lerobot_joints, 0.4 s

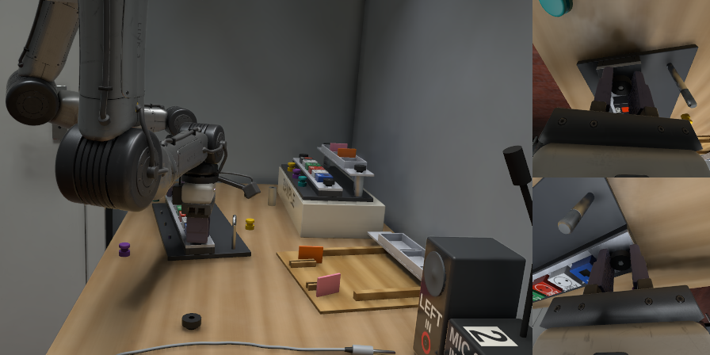R joints -5 3 -58 98 -2 -93 77, 201 47 47, 0 0 -100, -33 -94 0, 25. L joints -27 14 12 110 18 -86 62, 222 376 47, 0 1 -100, 92 -39 0, 24. Torso joints 551. Camera -14 -864 362, 35 91 -21, 94 -34 6
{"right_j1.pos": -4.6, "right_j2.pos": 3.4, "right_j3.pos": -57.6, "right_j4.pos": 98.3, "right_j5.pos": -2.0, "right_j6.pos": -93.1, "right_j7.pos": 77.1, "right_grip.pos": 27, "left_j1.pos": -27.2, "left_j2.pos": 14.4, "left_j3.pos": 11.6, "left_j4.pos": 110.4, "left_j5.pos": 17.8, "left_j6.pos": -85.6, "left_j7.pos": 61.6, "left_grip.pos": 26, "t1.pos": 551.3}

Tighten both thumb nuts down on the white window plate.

{"right_j1.pos": -4.6, "right_j2.pos": 3.3, "right_j3.pos": -57.5, "right_j4.pos": 98.5, "right_j5.pos": -2.2, "right_j6.pos": -93.2, "right_j7.pos": 77.4, "right_grip.pos": 0, "left_j1.pos": -28.9, "left_j2.pos": 32.5, "left_j3.pos": -3.2, "left_j4.pos": 110.8, "left_j5.pos": 26.7, "left_j6.pos": -77.5, "left_j7.pos": 25.5, "left_grip.pos": 0, "t1.pos": 551.6}
